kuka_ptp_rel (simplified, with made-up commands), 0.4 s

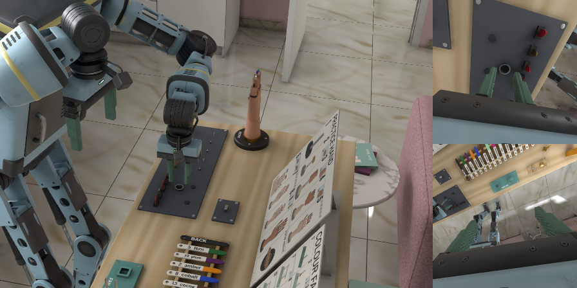R joints 125 59 -78 106 -70 115 -128, 401 -322 429, 0 0 -100, 0 -100 0, 110. L joints 75 25 -86 104 62 -88 0, 391 71 39, 0 0 -100, -98 -20 0, 32. Torso joints 488. Base. Camera 1004 -1190 1100, -31 77 -56, 92 39 3

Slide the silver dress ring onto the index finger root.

L: PTP_REL {A1 -0.65, A2 -0.32, A3 -0.40, A4 -0.91, A5 -0.74, A6 0.75, A7 -0.31}
